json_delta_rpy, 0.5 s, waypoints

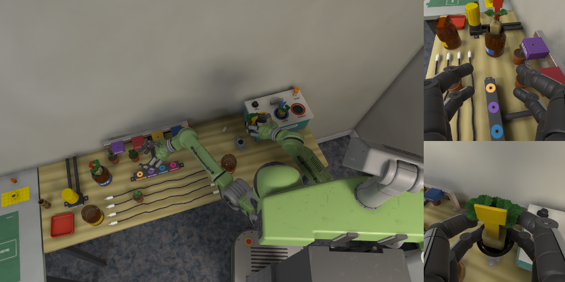R 528 208 271, 67 58 -47, 65 -76 0, 11, tips 19 -15 144, 18 12 143, -18 23 146, -18 -22 146. L 360 684 189, -14 80 -58, 99 17 0, 56, tips 18 36 146, 18 -36 146, -18 -37 147, -18 36 146. Base. Camera -210 384 1446, 47 0 -88, 3 -100 2

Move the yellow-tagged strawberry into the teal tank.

{"right": {"position": {"x": 113.5, "y": -85.7, "z": -5.0}, "rotation": {"roll": 0.0, "pitch": 0.0, "yaw": -32.2}, "grip": 0.08, "thumb": {"thumb_x": 0.0, "thumb_y": -0.3, "thumb_z": 0.0}, "index": {"index_x": 0.0, "index_y": -1.3, "index_z": -0.6}, "middle": {"middle_x": 0.0, "middle_y": -11.9, "middle_z": -3.3}, "ring": {"ring_x": 0.0, "ring_y": 11.9, "ring_z": -3.4}}, "left": {"position": {"x": -0.2, "y": 0.6, "z": -0.3}, "thumb": {"thumb_x": 0.0, "thumb_y": 0.1, "thumb_z": 0.0}, "index": {"index_x": 0.0, "index_y": 0.1, "index_z": 0.1}, "middle": {"middle_x": 0.0, "middle_y": -0.2, "middle_z": 0.2}, "ring": {"ring_x": 0.0, "ring_y": 0.1, "ring_z": -0.1}}}
